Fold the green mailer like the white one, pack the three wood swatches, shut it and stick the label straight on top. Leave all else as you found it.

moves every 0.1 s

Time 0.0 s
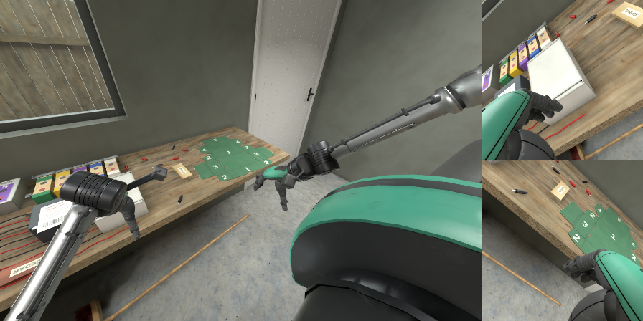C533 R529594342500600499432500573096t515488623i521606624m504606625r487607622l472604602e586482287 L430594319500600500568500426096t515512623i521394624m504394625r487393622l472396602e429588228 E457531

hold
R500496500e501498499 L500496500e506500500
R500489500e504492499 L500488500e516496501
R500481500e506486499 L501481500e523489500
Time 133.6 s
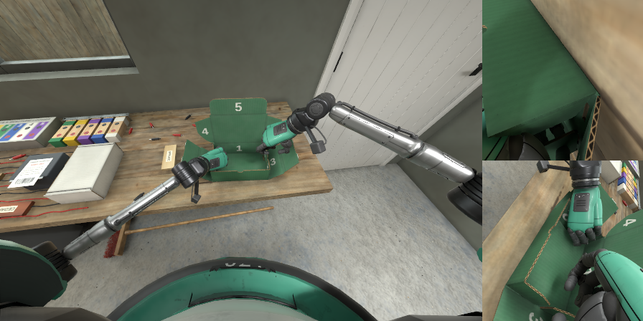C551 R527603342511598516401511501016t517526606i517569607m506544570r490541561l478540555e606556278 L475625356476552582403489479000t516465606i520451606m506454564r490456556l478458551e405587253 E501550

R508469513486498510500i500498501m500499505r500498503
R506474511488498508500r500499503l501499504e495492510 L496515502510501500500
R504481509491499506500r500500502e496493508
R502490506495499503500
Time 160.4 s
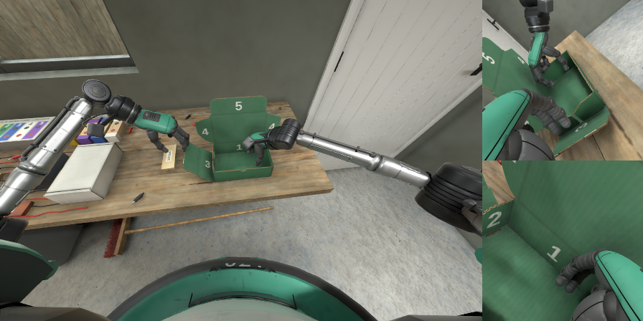C552 R511619348488599494467501594050t515514624i524579625m506579625r490540567l479539559e598562282 L446594338510599501401510489044t515484625i524425626m506426626r490460566l478460559e392568262 E501550

R494527499498512500500 L474504496500500497500t499500500i500502500m500501500r500499500
R496525499499507500500 L476508496500500497500t500496500r500500501
R499521499 L481514497501500496500t501487498i500506499m500504499r500500499l501500499
R501517499e498503499 L488520498501500496500t500499500i501500500m500499500r500501500l500501500
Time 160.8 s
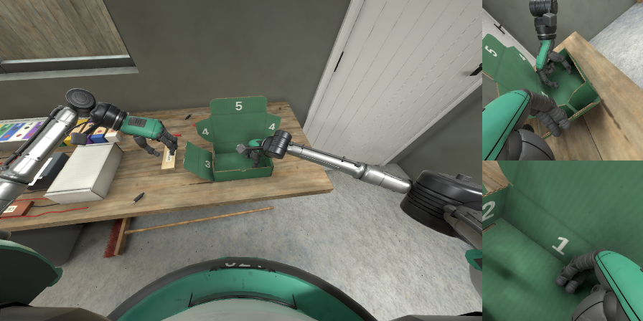C551 R509626349487599496475501597049t515514624i524579625m506577623r490540567l479539559e594567282 L437598337516599502402516489031t516476624i524430625m506430625r490460566l479460559e389567257 E501550

R502517497m500503502 L495525500500500496500t500501500i500499500r499500500
R502517497 L501527501500500496500t499505501r500500501l500500501
Rm500504503 L504526503500500497500
Rm501505504 L506520503
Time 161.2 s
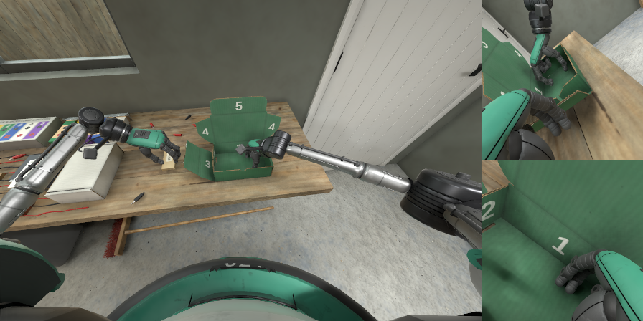C551 R509626350487599496475500597049t515514624i524579625m506576623r490540567l479539559e594566283 L438608337521598502403521489038t515480624i524427625m506427625r490460566l479461560e391571256 E501550

Rt500501501m501506504 L506513503
Ri500501500
Rm500508505
Rt499501501m500508505
Rm500509505
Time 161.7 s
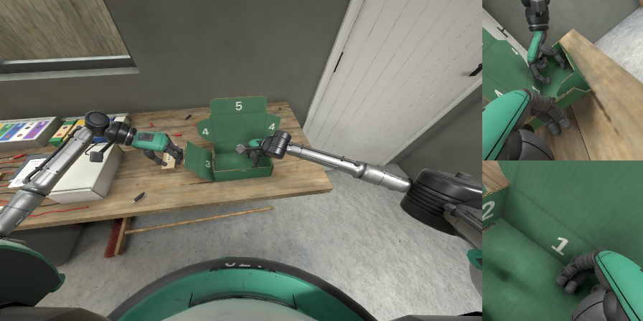C551 R509626350488599497475500597049t515514625i524579625m506576624r490540567l479539559e594566283 L439610337520598503403521489038t515480624i524427625m506427625r490460566l479461560e392572256 E501550

Rm500510505
Rm500511505
Rt499501500m500512505 L500501503
L500501505
Rm501513504
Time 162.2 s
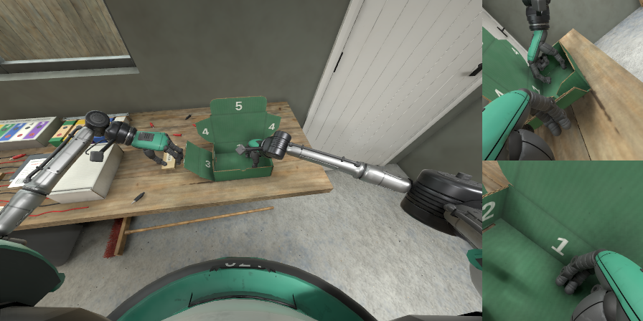C551 R509625350487599497475499597048t515514625i524580625m506576625r490540567l479539559e594566283 L439610338520598503403521489038t515480624i524427625m506427625r490460566l479461560e392572256 E501550

Rm501514504
hold
Rt499501499m501515504
Rm501516504
L506501503
Rm501516505 L516500504
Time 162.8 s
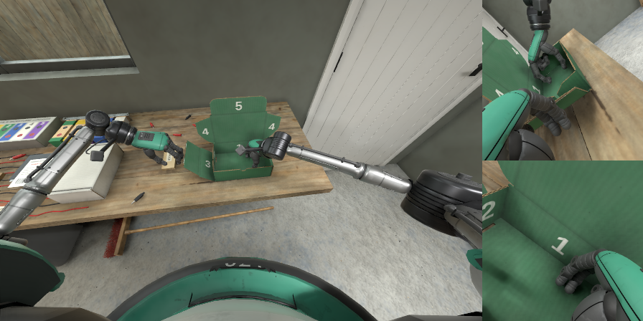C551 R509626350487599498476499597049t515515624i524580625m506577624r490540567l479539559e594567282 L439610338520598503403521489038t515480624i524427625m506427625r490460566l479461560e392573257 E501550

Rm501517505 L527496506
L534492507
L538490507500500499500
Rm501518504 L540489507500500497500
